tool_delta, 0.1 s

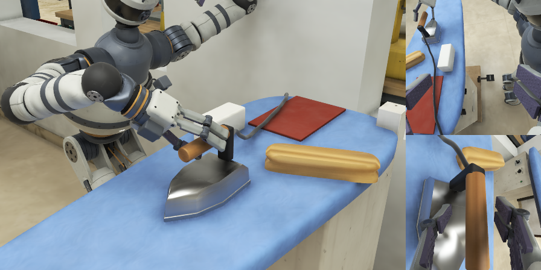R 3 414 792, 78 61 14, 59 -64 -50, 69. L 30 240 1347, -38 66 -65, -75 19 63, 120. Camera 514, 0 44 90, 100 1 0

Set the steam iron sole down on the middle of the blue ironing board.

R500499476500499500511 L500500500
